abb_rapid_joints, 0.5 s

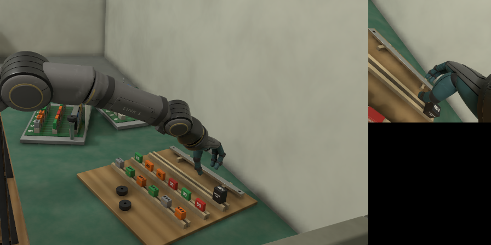R joints 23 57 22 59 7 25 -35, 707 -68 83, 15 4 -99, 97 21 15, 36, tips 13 15 104, 20 64 105, 5 64 105. Torso joints 502. Base. Camera 197 -822 590, 45 80 -39, 89 -45 11
MoveAbsJ [23.5,56.6,22.1,59.0,6.8,25.2,-35.2], vmax, fine, tool0;
g_MoveTo 35.9;
Set_thumb [12.7,15.3,103.9];
Set_index [20.0,63.7,105.3];
Set_middle [5.3,63.7,105.4];
Set_torso [502.5];
Set_base [0.0,0.0,0.0];

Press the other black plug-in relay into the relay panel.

MoveAbsJ [23.4,56.5,22.0,59.2,6.8,25.1,-35.1], vmax, fine, tool0;
g_MoveTo 35.7;
Set_thumb [12.9,15.1,103.9];
Set_index [19.4,63.7,105.2];
Set_middle [5.3,63.9,105.4];
Set_base [-2.1,-67.1,-0.1];
